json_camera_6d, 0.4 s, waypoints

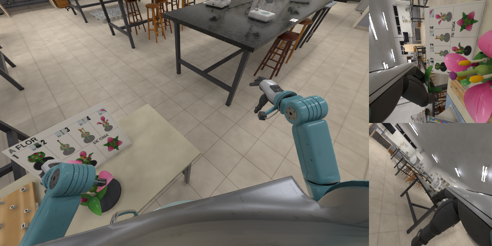R 295 -108 567, -2 14 99, -5 -99 14, 96, tips 15 -12 123, 21 106 124, 4 106 125. L -430 198 426, -63 72 29, 58 69 -44, 4, tips 16 -34 124, 16 -60 125, 7 -45 62. Base. Head -13 53. Camera 1537, 0 -60 -80
{"right": {"position": [0.295, -0.108, 0.567], "rotation": [-0.999, 0.047, -0.025, -0.050, -0.988, 0.143], "gripper": 0.096, "thumb": [0.015, -0.012, 0.123], "index": [0.021, 0.106, 0.124], "middle": [0.004, 0.106, 0.125]}, "left": {"position": [-0.430, 0.198, 0.426], "rotation": [0.517, 0.106, 0.850, 0.581, 0.686, -0.439], "gripper": 0.004, "thumb": [0.016, -0.034, 0.124], "index": [0.016, -0.060, 0.125], "middle": [0.007, -0.045, 0.062]}, "base": [0.000, 0.000, 0.000], "head": [-0.228, 0.932]}

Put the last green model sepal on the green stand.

{"right": {"position": [0.294, -0.108, 0.568], "rotation": [-0.999, 0.047, -0.025, -0.050, -0.989, 0.143], "gripper": 0.096, "thumb": [0.015, -0.012, 0.123], "index": [0.021, 0.106, 0.124], "middle": [0.004, 0.106, 0.125]}, "left": {"position": [-0.431, 0.198, 0.426], "rotation": [0.517, 0.106, 0.849, 0.581, 0.686, -0.439], "gripper": 0.000, "thumb": [0.017, -0.046, 0.120], "index": [0.018, -0.049, 0.121], "middle": [0.007, -0.045, 0.062]}, "base": [0.016, -0.116, 0.000], "head": [-0.228, 0.932]}
